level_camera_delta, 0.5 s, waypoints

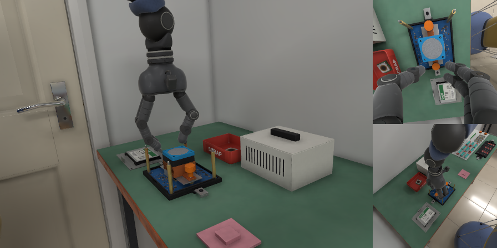R -59 191 606, 0 100 0, -96 0 -28, 45, tips 0 -35 176, 15 33 178, -15 32 178. Camera 277, -2 25 97, 100 8 0

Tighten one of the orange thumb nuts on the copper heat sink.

R505470488500444500595t500450500i500549500m500549501
